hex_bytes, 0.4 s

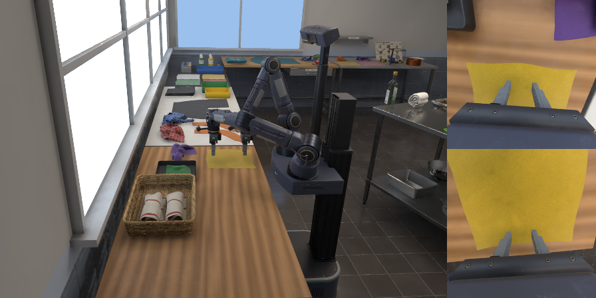R 142 859 1996, 0 100 0, -3 0 100, 42. L -42 859 1989, 0 100 0, -4 0 100, 44. Base. Camera 905, 1 39 92, 100 -2 0

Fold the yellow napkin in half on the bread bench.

7FE8089127F98098009E67F6807917800800800992800800800
